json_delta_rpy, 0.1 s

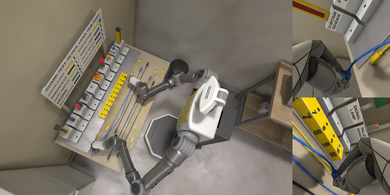R 575 -206 71, 6 -53 -85, 99 -8 12, 2, tips 16 35 135, 17 60 136, 7 48 71, -11 45 62. L 588 470 102, 4 53 -85, -99 -10 -11, 2, tips 16 -37 134, 18 -61 135, 7 -49 68, -11 -47 60. Base. Camera 341 439 1580, 4 -34 -94, -91 -40 10

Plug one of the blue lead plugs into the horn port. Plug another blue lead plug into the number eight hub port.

{"right": {"position": {"x": 8.9, "y": 1.5, "z": 12.7}, "rotation": {"roll": 4.7, "pitch": -1.4, "yaw": -1.7}, "grip": 0.00, "middle": {"middle_x": 0.0, "middle_y": 0.1, "middle_z": -0.9}}, "left": {"position": {"x": 16.0, "y": -14.1, "z": 15.5}, "rotation": {"roll": -4.8, "pitch": -1.7, "yaw": 1.7}, "grip": 0.00}}
